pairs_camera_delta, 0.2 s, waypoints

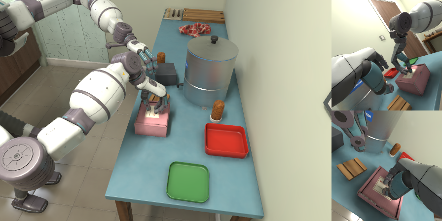R -58 -13 998, -13 73 68, 99 8 10, 12, tips 21 42 153, 30 74 154, 6 75 154. L -84 -177 1050, 39 91 17, -51 6 86, 60, tips 21 -18 153, 30 -98 154, 6 -98 154. Base. Camera 759, 4 -73 -68

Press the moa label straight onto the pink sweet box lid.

R: position x=+1 y=-15 z=-14 rotation rx=-0.1 ry=-0.1 rz=+0.0 grip=+4 thumb thumb_x=+0 thumb_y=-3 thumb_z=+0 index index_x=+0 index_y=+4 index_z=+1 middle middle_x=+0 middle_y=+2 middle_z=+0 | L: position x=+1 y=+1 z=+1 rotation rx=+0.0 ry=+0.0 rz=+0.0 grip=+1 thumb thumb_x=+0 thumb_y=+0 thumb_z=+0 index index_x=+0 index_y=+0 index_z=+0 middle middle_x=+0 middle_y=+0 middle_z=+0 | base forward=-1 left=+0 turn_left=+0.0
